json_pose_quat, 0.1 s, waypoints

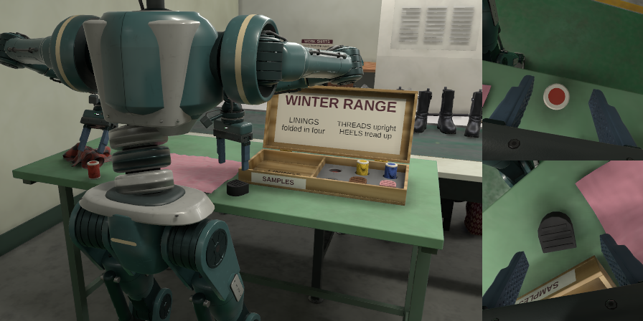R 283 -69 92, 1 -1 -100, 37 93 0, 82. L 234 391 98, -59 0 -81, 0 100 0, 63. Base. Camera -825 -531 493, 88 35 -31, 37 -93 0
{"right": {"position": [0.283, -0.069, 0.092], "rotation": [0.006, 0.190, 0.982, -0.002], "gripper": 0.082}, "left": {"position": [0.234, 0.391, 0.098], "rotation": [0.309, 0.001, -0.951, -0.001], "gripper": 0.063}, "base": [0.000, 0.000, 0.000]}

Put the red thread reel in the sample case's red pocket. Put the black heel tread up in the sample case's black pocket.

{"right": {"position": [0.286, -0.079, 0.054], "rotation": [0.002, 0.196, 0.981, 0.000]}, "left": {"position": [0.232, 0.390, 0.067], "rotation": [0.308, 0.002, -0.951, 0.001]}}
